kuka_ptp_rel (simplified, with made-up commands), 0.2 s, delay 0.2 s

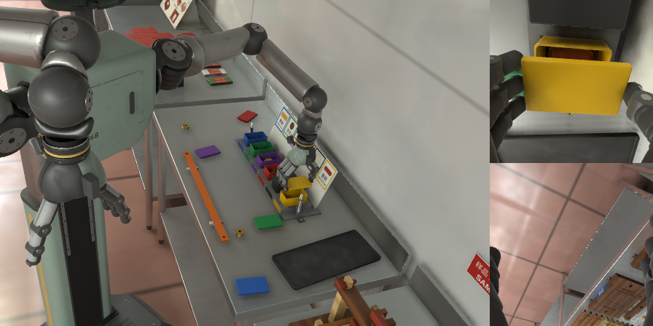R joints -14 147 35 101 -84 55 40, 456 -310 549, 0 0 -100, 0 100 0, 126, tips 0 -75 145, 23 74 147, 0 74 147, -23 74 147. L joints 60 92 -81 99 -69 -2 -23, 355 578 113, 0 -1 -100, 50 87 0, 85, tips 0 55 145, 23 -48 147, 0 -48 146, -23 -48 146. Torso joints 816. Base. Camera 961 -611 1101, -47 67 -58, 77 63 11

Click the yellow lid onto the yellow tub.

R: PTP_REL {A1 -0.03, A2 0.05, A3 0.00, A4 -0.05, A5 0.00, A6 0.02, A7 -0.02}
L: PTP_REL {A1 -0.59, A2 -0.32, A3 -0.46, A4 -0.27, A5 0.99, A6 -0.15, A7 0.23}
L: GRIP(70.4)
L: SET_thumb({thumb_x 0.0, thumb_y -4.4, thumb_z -0.1})
L: SET_index({index_x 0.0, index_y 1.7, index_z 0.1})
L: SET_middle({middle_x 0.0, middle_y 2.2, middle_z 0.1})
L: SET_ring({ring_x 0.0, ring_y 1.8, ring_z 0.1})
